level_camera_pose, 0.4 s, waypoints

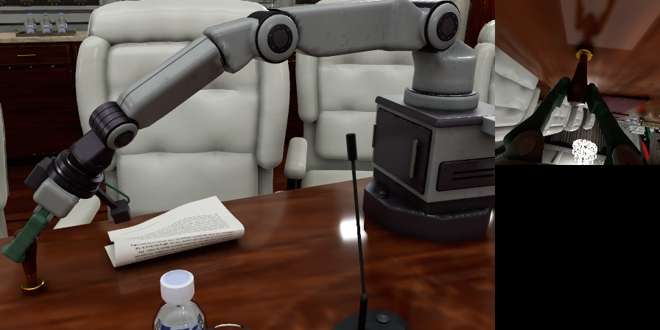R -311 322 585, -65 76 -2, 2 -1 -100, 25. Camera 399, 0 34 94, 100 0 0
R422580396435576498502499400025

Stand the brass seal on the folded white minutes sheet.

R423578396435576498502499400016
